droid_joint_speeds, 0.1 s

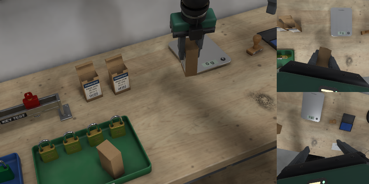R joints -3 23 -7 108 3 49 -6, 473 -219 291, 0 0 -100, 0 -100 0, 110. L joints -4 49 14 84 -8 38 -22, 602 47 201, 16 -14 -98, -64 -77 0, 34. Torso joints 856. Camera 161 664 765, 54 -49 -68, -72 -68 -8

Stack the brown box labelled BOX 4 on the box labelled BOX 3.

[0.00, 0.01, 0.00, -0.01, 0.00, 0.00, 0.00, 0.00, 0.42, -0.13, -0.05, 0.17, 0.11, 0.00, -0.10, 0.76, 0.000]
